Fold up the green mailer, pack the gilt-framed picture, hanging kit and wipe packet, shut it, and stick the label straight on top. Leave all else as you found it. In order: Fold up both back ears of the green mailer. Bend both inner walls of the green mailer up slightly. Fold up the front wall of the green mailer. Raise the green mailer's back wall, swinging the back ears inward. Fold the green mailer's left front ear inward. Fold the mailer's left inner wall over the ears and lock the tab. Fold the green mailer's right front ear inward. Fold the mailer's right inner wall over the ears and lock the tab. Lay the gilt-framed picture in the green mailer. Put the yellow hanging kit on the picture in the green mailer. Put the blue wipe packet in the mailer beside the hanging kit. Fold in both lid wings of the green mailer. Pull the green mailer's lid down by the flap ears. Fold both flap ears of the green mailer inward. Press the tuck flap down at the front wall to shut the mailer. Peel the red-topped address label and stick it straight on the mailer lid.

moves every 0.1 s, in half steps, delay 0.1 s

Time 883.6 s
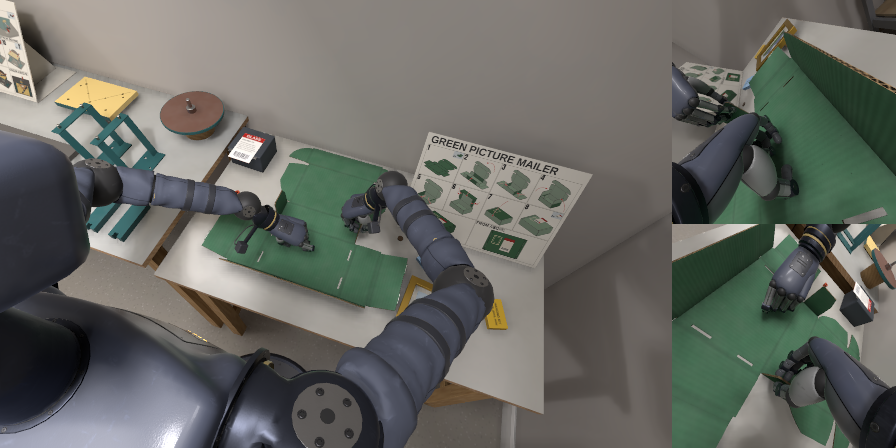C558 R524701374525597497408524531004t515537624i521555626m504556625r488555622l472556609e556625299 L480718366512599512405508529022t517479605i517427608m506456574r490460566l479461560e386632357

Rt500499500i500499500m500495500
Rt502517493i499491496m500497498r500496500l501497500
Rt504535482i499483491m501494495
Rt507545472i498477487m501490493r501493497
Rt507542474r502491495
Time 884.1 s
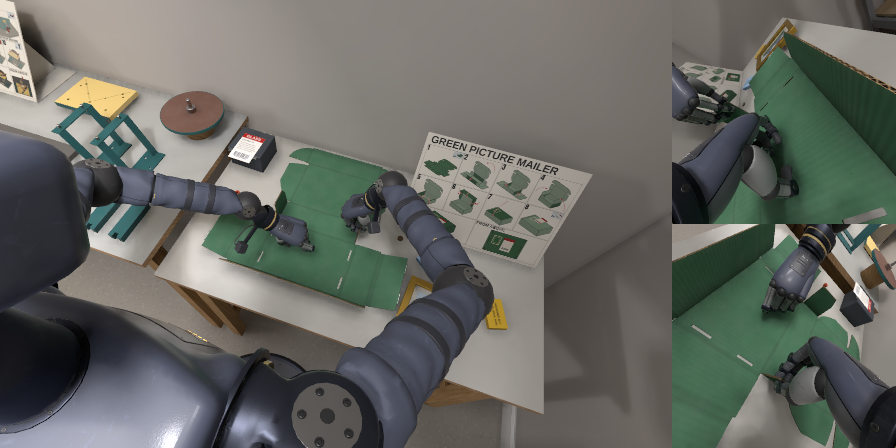C558 R524701374525597497408524531000t515539624i519553625m504553625r487552623l472551610e556625299 L480718366512599512405508529022t516479605i517427608m506456574r490460566l479461560e386632357

Rt507541474
hold
Rr501492496
hold
Ri499493496m500506500r500508501l500506500 Lt508506507
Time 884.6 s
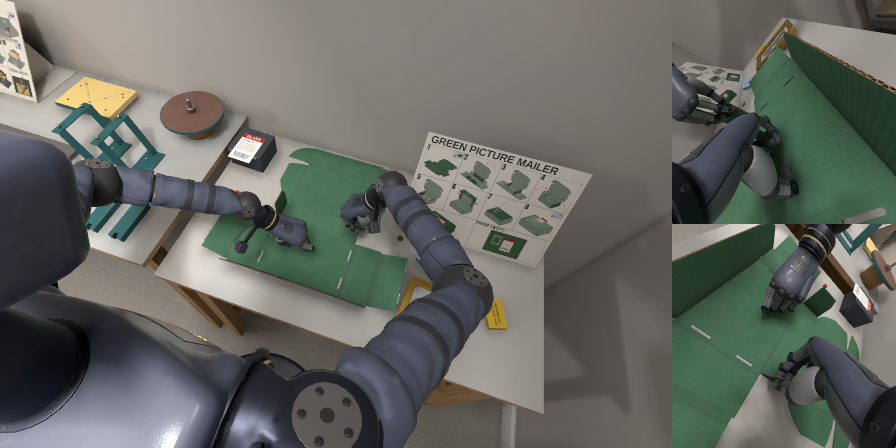C558 R524701374524597498408524531000t516540624i521552625m505553624r488551622l473551609e556625299 L480718366512599512405508529022t517479605i517427608m506456574r490460566l479461560e386632357

Ri499495497m501509499r501510500l500509501
Rt505539476i499492496m501511500r501514503l497517503
Rt504532479i499485494m501519505r502520504l499518502
Rt504528481m502519504r503520503l500518500
Rt504525483i499480493m501520503r501520501l502518498
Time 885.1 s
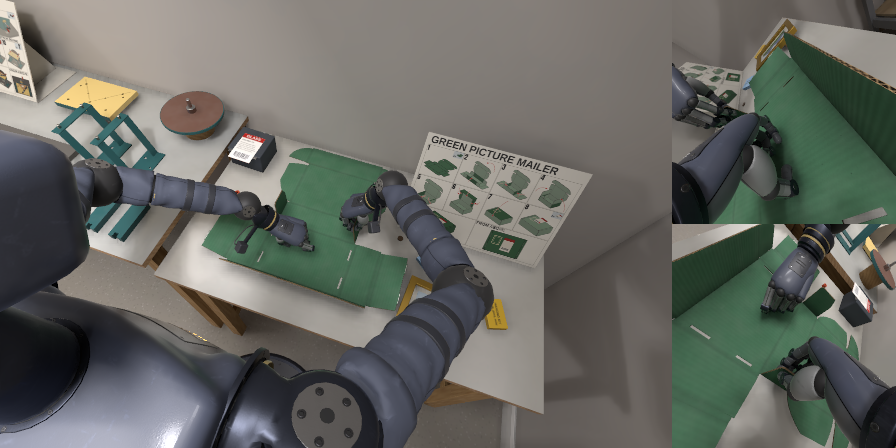C558 R524701374524597498408524531001t516553619i521565627m506573628r489574626l471571612e556625299 L480718366512599512405508529022t516479605i517427608m506456574r490460566l479461560e386632357

Rm501517500r499520499l503518496
Rt504523484m500515498r497519497l502517494
Rm500514497r498514497l500513495
Rm500511497l499510495
hold
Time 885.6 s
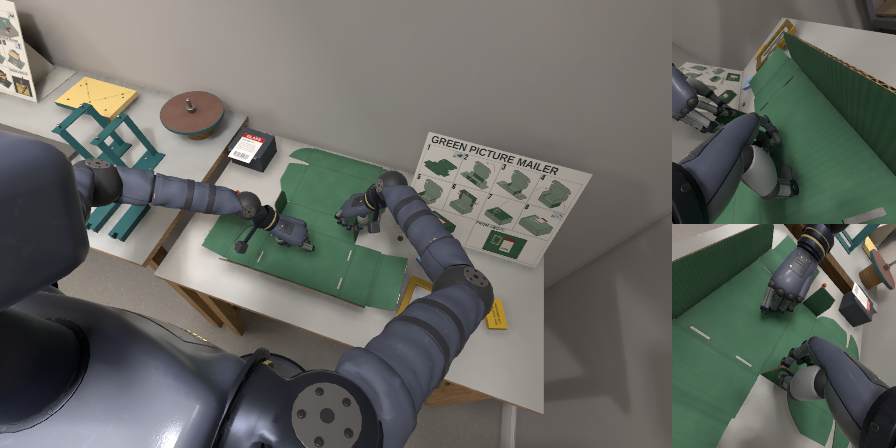C558 R524701374524597498408524532015t516553619i521566627m507601626r488603624l474598606e556625299 L480718366512599512405508529022t516479605i517427608m506456574r490460566l479461560e386632357

hold
hold
R498504486502500498500
R492504467504498497500e527492472
R488508453504498497500
